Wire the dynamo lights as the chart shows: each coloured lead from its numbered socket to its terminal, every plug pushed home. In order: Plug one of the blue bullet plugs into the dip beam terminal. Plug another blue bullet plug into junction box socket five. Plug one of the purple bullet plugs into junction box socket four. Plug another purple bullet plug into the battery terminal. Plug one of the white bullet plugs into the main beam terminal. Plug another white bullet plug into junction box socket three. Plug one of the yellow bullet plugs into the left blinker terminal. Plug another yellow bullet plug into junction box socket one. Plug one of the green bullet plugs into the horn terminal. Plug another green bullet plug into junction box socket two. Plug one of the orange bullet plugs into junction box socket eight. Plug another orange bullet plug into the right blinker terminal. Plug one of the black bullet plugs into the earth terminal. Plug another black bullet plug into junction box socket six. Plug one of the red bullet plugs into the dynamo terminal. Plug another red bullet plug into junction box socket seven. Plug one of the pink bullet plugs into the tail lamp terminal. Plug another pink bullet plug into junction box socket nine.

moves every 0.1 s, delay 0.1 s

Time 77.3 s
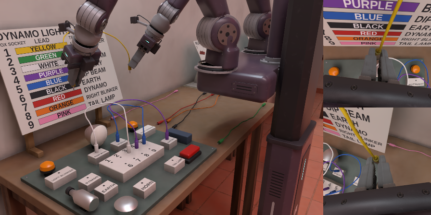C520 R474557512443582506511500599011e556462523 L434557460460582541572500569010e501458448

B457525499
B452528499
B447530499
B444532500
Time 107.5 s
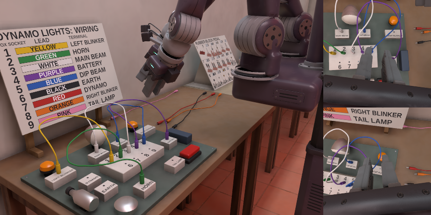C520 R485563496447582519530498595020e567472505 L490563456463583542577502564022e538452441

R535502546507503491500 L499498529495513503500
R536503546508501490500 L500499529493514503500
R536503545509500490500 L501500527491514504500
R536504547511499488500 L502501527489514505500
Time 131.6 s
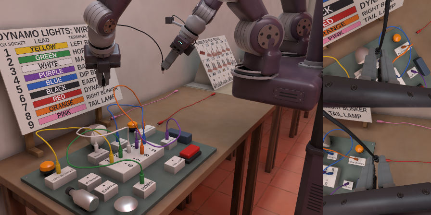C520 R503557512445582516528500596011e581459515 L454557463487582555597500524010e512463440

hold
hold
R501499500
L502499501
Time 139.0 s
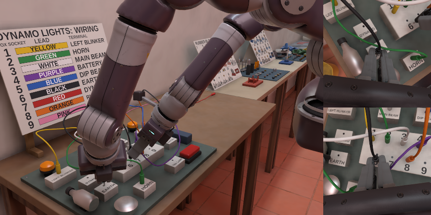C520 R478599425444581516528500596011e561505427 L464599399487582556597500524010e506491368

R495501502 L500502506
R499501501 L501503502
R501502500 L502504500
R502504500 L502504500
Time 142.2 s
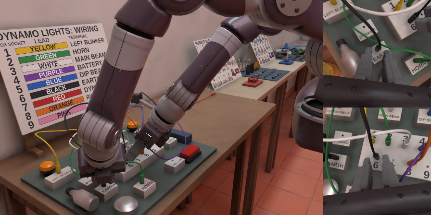C520 R482595423443580516528500596023e563503427 L464595395486582556597500524022e507490366

R528456492 L508456476
R528454493 L508454477
R525454495 L506452479
R521453496 L505452482
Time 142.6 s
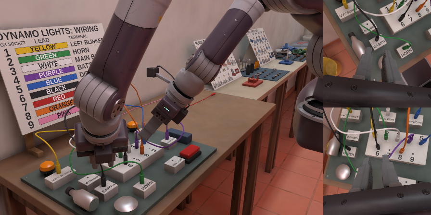C520 R492575420443580516528500596023e572483426 L467575385486582555597501524022e516475360

R516457497 L504457487
R509465498 L503466494
R504478499 L502478498
R502491500 L501491500
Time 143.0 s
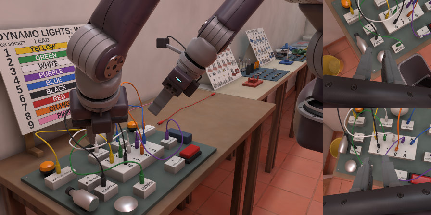C520 R495563420443581517528500596023e578472427 L468563382486582555597500524022e523466359

hold
R501499500
hold
hold
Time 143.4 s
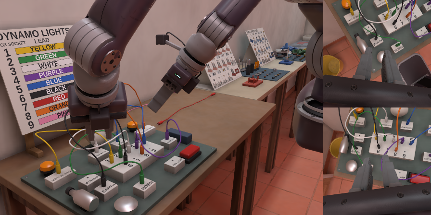C520 R495563420443581517528500596023e579471427 L467563382487582555597500524022e523466359

hold
R503499501 L502498500
L502498500
hold
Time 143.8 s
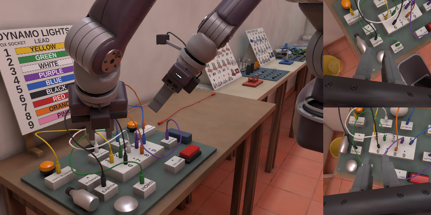C520 R495563420443581517528500596023e579471427 L468563382487582555597500524022e523466359

hold
hold
B504496500
B511488500
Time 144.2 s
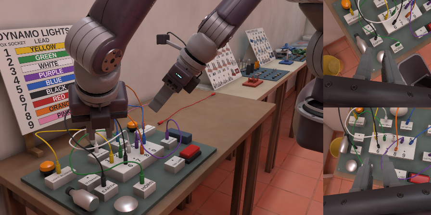C520 R495563420443581517528499596023e579471428 L468563383487582556597500524022e523466360

R501499502 B519479501
B527471501
B533465500
L500500503500500500500 B538460500
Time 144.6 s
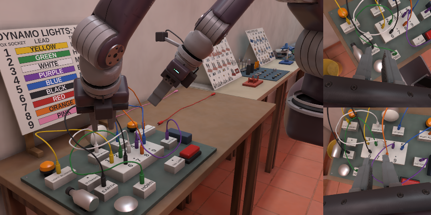C520 R494562439443581517528500596023e577471444 L466562402486582555597500524022e522465376

R500500501 B541456501
B544453501
B544453501
B544453501
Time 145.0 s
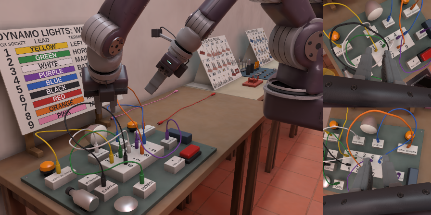C520 R490563467443581516527500596023e574471471 L463563429486582556597500524022e518466403

B542455501
B538459500
B532465500
R502499497500500500500 B527472501
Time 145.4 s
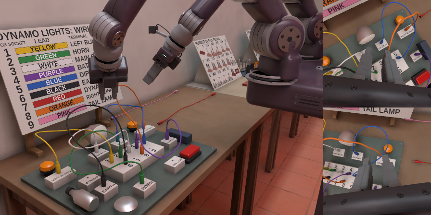C520 R488563488443581516527500596023e572471495 L461563450486582555597500524022e516466427

B520479501
B511487500
hold
hold
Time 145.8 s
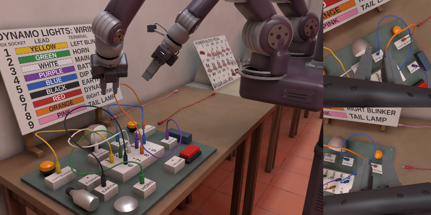C520 R487563496443581516527500596023e571471503 L460563458486582555597500524022e515466435

hold
hold
hold
hold
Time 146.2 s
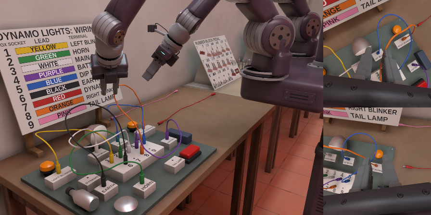C520 R487563495444581516527500596023e571471503 L460563457486582556597500524022e515466435

hold
hold
hold
hold
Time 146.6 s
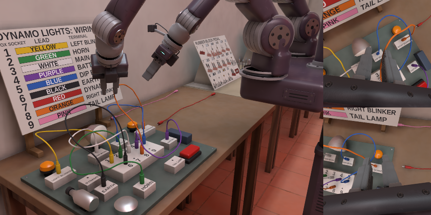C520 R487563495443581516527500596023e571471503 L460563457486582556597500524022e515466435

hold
R511500516501502498509 L507499510500502500509
R522500532503504495500 L513499518500504500500
R529500542504504494500 L516499524499504500500
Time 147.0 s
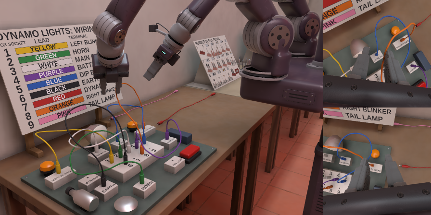C520 R491563502447582519530497595032e572469506 L462563461488582556598500522031e516465437

R532501548506504492500 L517500527497505502500
R533503550508502491500 L517501527496505504500
R533504551510500489500 L516502527495504506500
R533504550512499488500 L515503526493504509500
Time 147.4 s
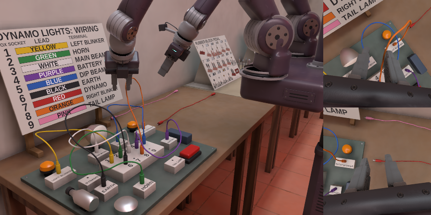C520 R505564523458586529531483594032e576464514 L469564473487584552599506515031e520461445

R534503551513497486500 L515503525491505512500
R534504550513495485500 L515503524488506513500
R534505550513494484500 L515504524486506513500
R534506550512494483500 L515506524485508513500
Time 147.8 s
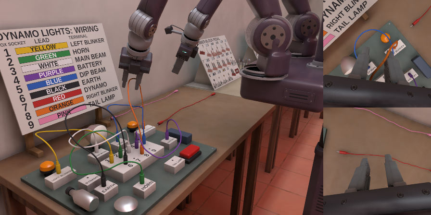C520 R521566547476586544515458590032e577462521 L475567486472589536596529502031e528457455

R534507549511495482500 L515507523484509513500
R534508549510494481500 L515507523482510513500
R535509549510494479500 L515508523480511512500
R534510548509494479500 L515509522478511510500
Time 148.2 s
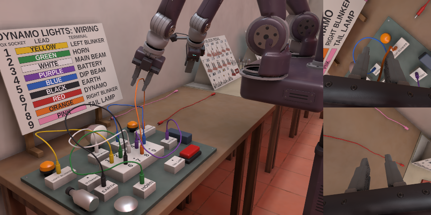C520 R533570565494584554496446584032e575464529 L481570495461590519588543480031e536460466

R533511548507493478500 L514511522477511510500
R533512548505493477500 L513512521475510510500
R533513545504493477500 L512511520474509509500
R532514542503492476500 L512513519473508508500
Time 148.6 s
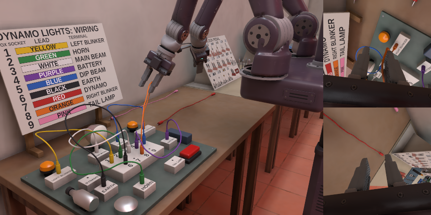C520 R547575585515579560469447578032e571470540 L486575504449586492577541451031e537465485

R530515540502492476500 L512514518473505507500
R530517539500491475500 L512516516472502507500
R528519538499490475500 L512517515472499505500
R527521536497490474500 L513519515474493502500
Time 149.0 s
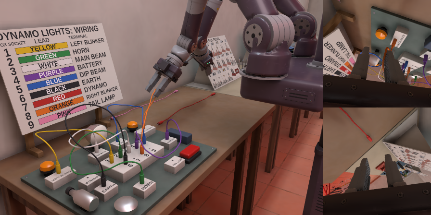C520 R561584605537569563438468572032e567481552 L492584513442568456573520434031e540481506

R524523533496489474500 L514522514477489500500
R523529530495490475500 L514529513482487497500
R521535528495492478500 L514535512488486495500
R515534520497496486500 L510535510494491496500
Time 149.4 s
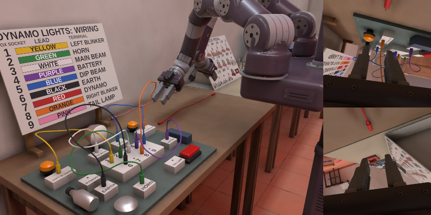C520 R569596617550560563424495565032e564498564 L497595518455557432584502446031e541508519

R510529511499499494500 L505530507
R505516504500500498500 L502517502
R502505500
hold
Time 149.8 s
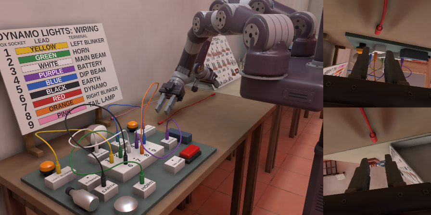C520 R572604620553557562424500565032e564508567 L499604521457557430585500448031e541518521

L499499499501500500500
hold
hold
R499499499 L499499498
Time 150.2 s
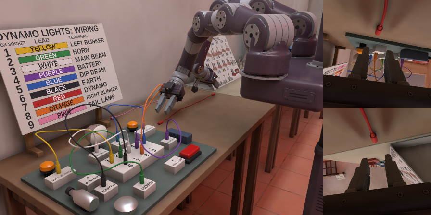C520 R571604620553557562424500565032e564508567 L499604521457557430585500448031e541518520

R498499498 L498500498
L498500498
hold
hold
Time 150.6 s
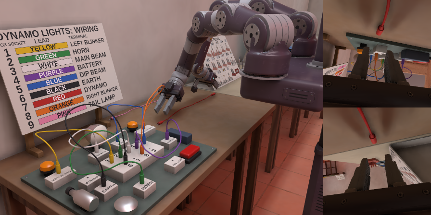C520 R571604620553557562424500565032e563508567 L498604520457557430585500448031e541518520

R501504498 L501504500500501500500
R501510498 L501510502
R500516498 L500516502500502500500
R499518499 L500519501501503500500
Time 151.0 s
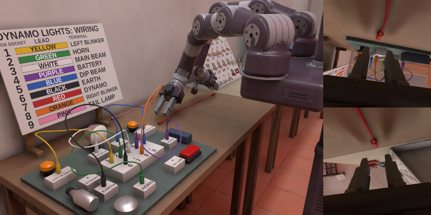C520 R571609620553557562424500565032e563512567 L498608521456557431584500446031e541523520

R500517498 L500517500
R501512498 L500512499
R501505499 L500506498
hold
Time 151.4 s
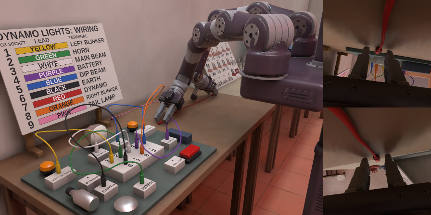C520 R571614619553557562424500565032e562518567 L498614522455557432584500445031e541528520

hold
R500499499500500500468 L501499499500500500468
hold
hold
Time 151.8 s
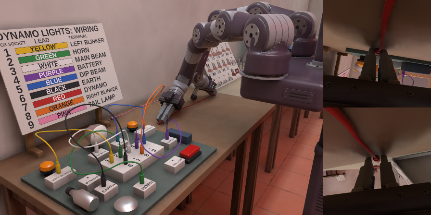C520 R571614620553557562424500565010e562518567 L498614522455557432583500445010e542528520

hold
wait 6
R499490496500500501500 L499488497502498503500
R498481494500499501500 L497478495505494507500
R497478493501500502500 L496476495509490513500
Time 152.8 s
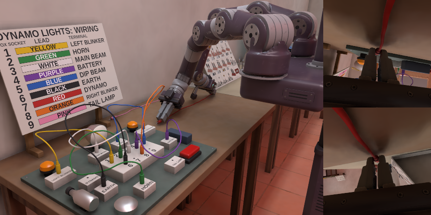C520 R570611619552558563423500564010e562513566 L497610521455558432585506448010e541523520

R496480493502502504500 L495480495513488518500
R495482492502503506500 L495481495516488520500
R495483492503503507500 L494482496518489519500
R495483492504504508500 L494483496519490518500
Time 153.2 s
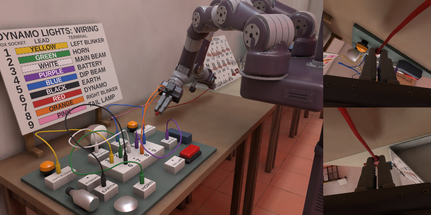C520 R568602615548560563426489567010e562505563 L494601519449561439585544473010e540511519

R494484491504505510500 L495484496520490517500
R494485490503505511500 L495485496522490515500
R494485490503506511500 L494485496524490513500
R493484489504507513500 L493485496524490510500
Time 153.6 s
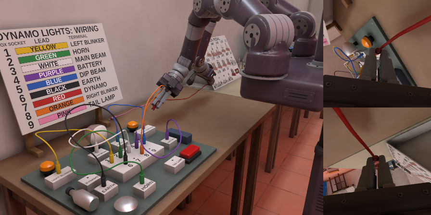C520 R565597612544564563434476571010e564496560 L492595518444567451577564500010e540498514

R491482487504508515500 L492484496525491508500
R488479483504509518500 L491481495527494504500
R485476480505511521500 L490478493528496500500
R483475477505511523500 L489477491528496497500
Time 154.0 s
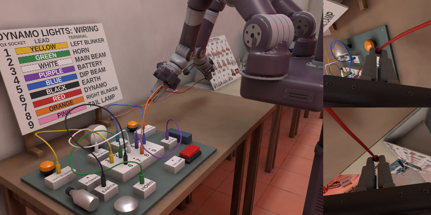C520 R560588605534570563453455576010e566485554 L488587516443578475571562533010e538481502

R481476475503511523500 L488478491528495495500
R480476474502511523500 L487478491527494494500
R479477473501512524500 L487478490526493493500
R476477470500512525500 L486478489525494491500
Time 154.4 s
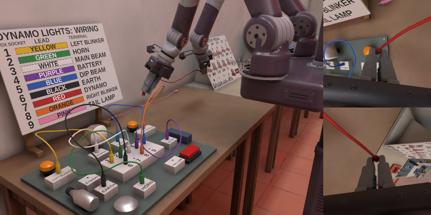C520 R549577593516577561490439579010e571473545 L482577512453588508571532563010e536468484

R474477467499511526500 L485478488522498491500
R473477465497511526500 L483478486518504492500
R472479464495511526500 L482479485515509494500
R471481462493511525500 L481480485513513495500
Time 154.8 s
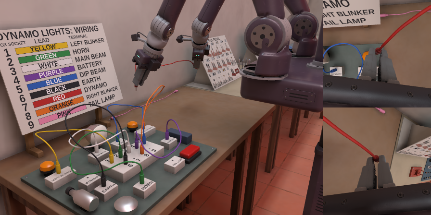C520 R537567577495582557527446580010e578464536 L474567506465587535578507562010e532462469

R469482460492512525500 L480481484511515495500
R468484458490512525500 L479483482509516496500
R467485456488511524500 L478485480508517497500
R467487455487508521500 L479488479505518499500
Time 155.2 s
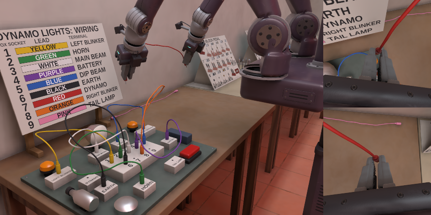C520 R525561561477584549554469578010e582459528 L465561499479584551590496544010e522461458

R466489453487506519500 L478489478503518501500
R467491454489503515500 L477492478501513503500
R468493456492499512500 L477494478500509504500
R472495460494496509500 L479496480500504503500
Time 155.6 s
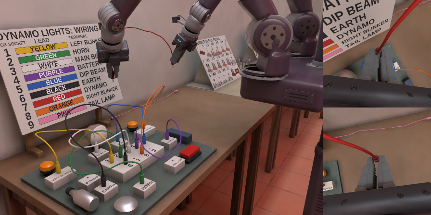C520 R508557539458583537562496578010e582460521 L454557487488582556597499522010e515466452

R478497467497495506500 L482497483500499502500
R488498482 L491498491
R497499494499499501500
hold
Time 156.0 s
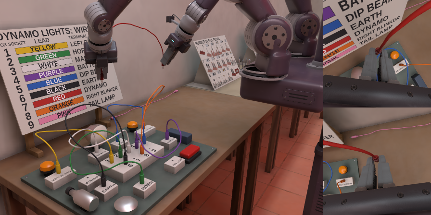C520 R503557532454582534559500580010e580462518 L450557483487582556597499524010e512468449

L502498501499500501500
hold
hold
R501499500
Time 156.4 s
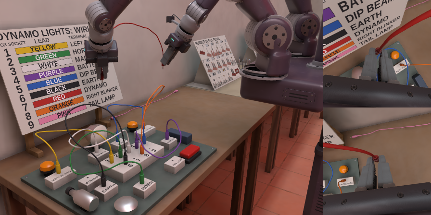C520 R503557533454582534559500581010e580462518 L450557484486582555597500524010e513468449

hold
R502499502 L502499502
R503499502 L503498502
hold
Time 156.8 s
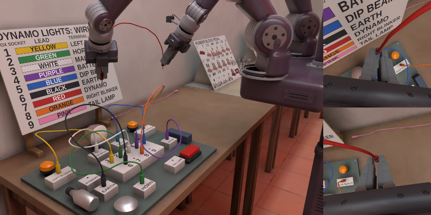C520 R503557533454582534559500581010e580461518 L450557484486582555597500524010e513468449

L502499501
hold
L501499500
hold
B496505500
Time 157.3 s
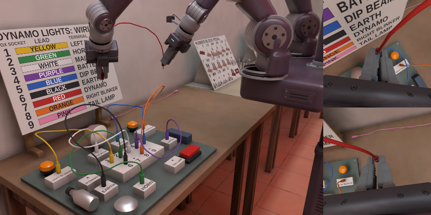C520 R503557533454582534559500581010e580461518 L450557484486582555597500524010e513468450

B490512500
B483521499
L502498495501500500500 B477528500
B471535500
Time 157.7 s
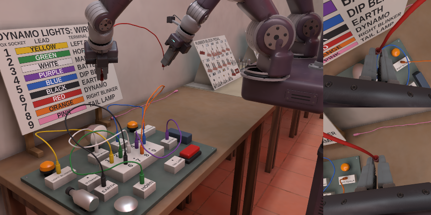C520 R504557523454582534559500581010e581461507 L451557474486582555597500524010e514467439

B466541499
B462545499
B460548500
B458551500
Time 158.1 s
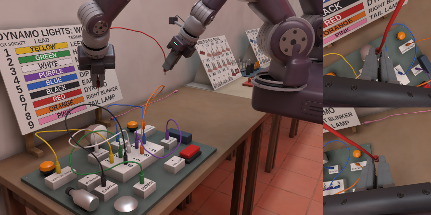C520 R505557501454582534559500580010e582461482 L452557452486582556597500524010e515468414

L501499500 B458551499
B457551499
B459549499
B463546499
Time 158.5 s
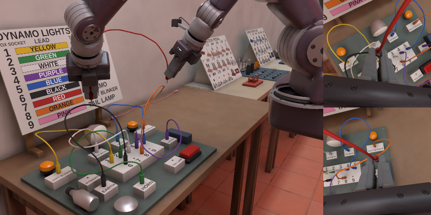C520 R507557472454582534560500580010e584461454 L453557423487582556597500523010e516468386

B466542500
B470535500
B476528500
B483521500
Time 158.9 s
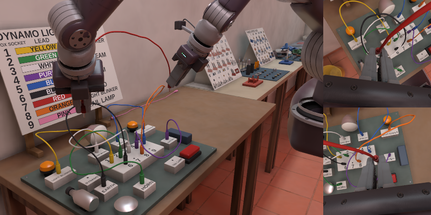C520 R508557450454582534560500580010e585461433 L454557401487582556597500523010e517468365

B489514500
hold
hold
hold
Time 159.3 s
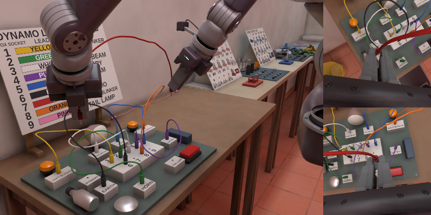C520 R508557444454582534560500580010e585461429 L454557395487582556597500523010e517468361

hold
hold
hold
hold
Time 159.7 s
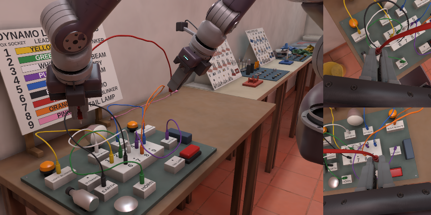C520 R508557444454582534560500580010e585461429 L454557395487582556597500523010e517468360

hold
hold
hold
hold
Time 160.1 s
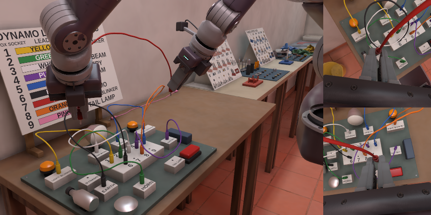C520 R508557444454582534560500580010e585461429 L454557396487582556597500523010e517468361

hold
hold
hold
R493499494 L501499504
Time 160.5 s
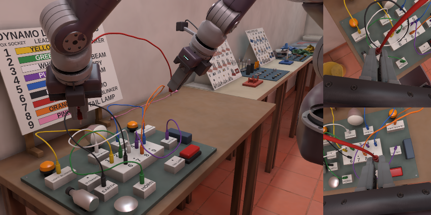C520 R508557444454582534560500580010e585461429 L454557396487582556597500523010e517468361

R483500486 L500500508
R474503480 L498503510
R469507478 L498507512
R470515478 L498515512
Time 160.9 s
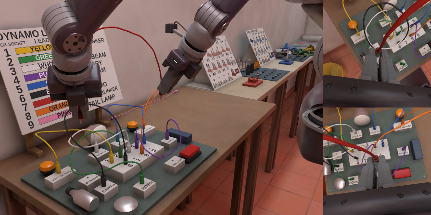C520 R497559437455582534560499580010e577467425 L453559400487582556597500523010e515469363

R474524481499499501500 L500524511499500500500
R481532486 L500532508
R487537490500499501500 L501537506
R492540493 L502540503
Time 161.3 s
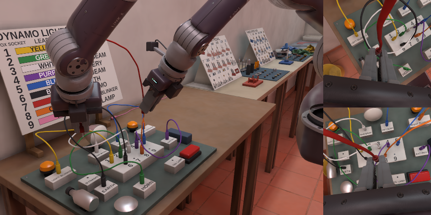C520 R488573430455583534560499580010e567481420 L452573404487583555597499523010e510478366

R496541495 L502541502
R499542498 L502542501
R501541499 L501540500
R502534500 L501533499
